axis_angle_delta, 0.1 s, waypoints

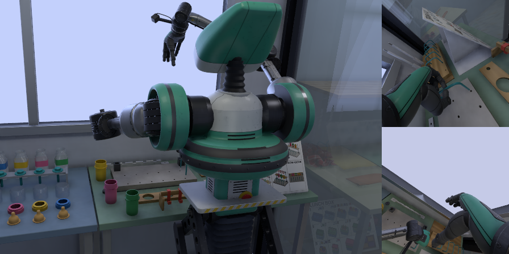R 516 61 514, 0 0 -100, 100 0 0, 96, tips 15 -12 123, 21 106 124, 4 106 125, -13 107 122, -28 104 102. L 473 -14 116, 0 0 -100, -2 100 0, 0, tips 18 -37 106, 19 -53 108, 7 -45 63, -10 -43 56, -22 -42 51. Base. Camera -945 484 724, 89 -33 -31, -32 -94 6

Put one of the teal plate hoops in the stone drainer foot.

right position: 0.0 0.0 0.0; rotation: 0.84 0.52 -0.15 0.2
left position: 0.1 0.1 -0.3; thumb: 0.0 -0.4 -0.2; index: 0.0 0.4 -0.3; middle: 0.0 0.0 0.0; ring: 0.0 0.0 0.0; little: 0.1 0.1 0.0
base: 0.0 0.1 0.0
